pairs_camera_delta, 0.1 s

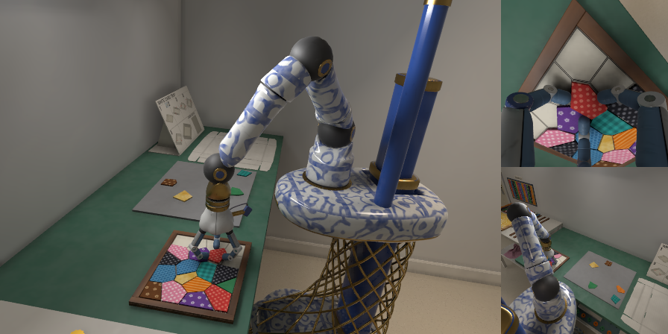R -93 235 900, -7 92 39, 3 39 -92, 41, tips 0 -30 132, 26 14 132, -24 13 132. Base. Camera 594, 9 -91 -40

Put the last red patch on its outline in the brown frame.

position x=+0 y=-1 z=+0 rotation rx=+0.0 ry=+0.5 rz=+0.2 grip=+1 thumb thumb_x=+0 thumb_y=-1 thumb_z=+0 index index_x=+1 index_y=+0 index_z=+0 middle middle_x=-1 middle_y=+0 middle_z=+0 | base forward=+0 left=+0 turn_left=+0.0
